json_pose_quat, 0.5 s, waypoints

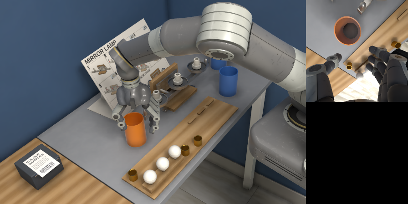R 509 294 148, -2 -3 -100, -65 -76 3, 79, tips 0 -58 176, 30 42 178, 0 44 178, -30 42 178. Base. Camera -240 796 948, 62 -48 -62, -66 -74 -9
{"arm": {"position": [0.509, 0.294, 0.148], "rotation": [0.016, 0.937, -0.348, -0.005], "gripper": 0.079, "thumb": [0.000, -0.058, 0.176], "index": [0.030, 0.042, 0.178], "middle": [0.000, 0.044, 0.178], "ring": [-0.030, 0.042, 0.178]}, "base": [0.000, 0.000, 0.000]}

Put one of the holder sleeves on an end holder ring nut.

{"arm": {"position": [0.453, 0.378, 0.136], "rotation": [0.018, 0.998, -0.052, 0.002], "gripper": 0.046, "thumb": [0.000, -0.037, 0.176], "index": [0.030, 0.031, 0.178], "middle": [0.000, 0.031, 0.178], "ring": [-0.030, 0.031, 0.178]}}
